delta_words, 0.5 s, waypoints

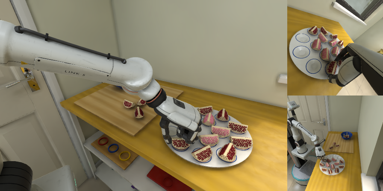R 98 409 397, -1 100 0, 100 1 -7, 37, tips 21 27 176, 21 106 178, 9 64 89, -15 61 79, -31 59 72. Base. Camera 452, -4 48 88, 100 9 0

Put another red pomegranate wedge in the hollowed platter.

R left 1 down 4 away 1 tipaway 0 open 4t500497500i500503500m500499500r500500500l501500500 B500500500
